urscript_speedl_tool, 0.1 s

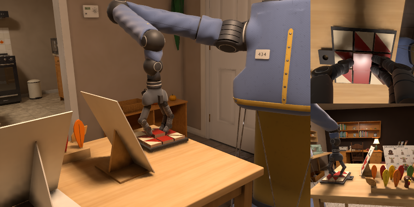R -11 385 1136, 1 100 1, 84 -1 54, 46, tips 0 -34 176, 15 34 178, -15 34 178. Camera 435, -1 23 97, 100 4 0

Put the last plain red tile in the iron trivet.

speedl(in_tool([0.000, 0.000, 0.000, 0.00, 0.00, 0.00]), a=5)
rq_move(201)
set_thumb([0.000, -0.085, 0.020])
set_index([0.000, 0.071, 0.015])
set_middle([0.000, 0.071, 0.015])
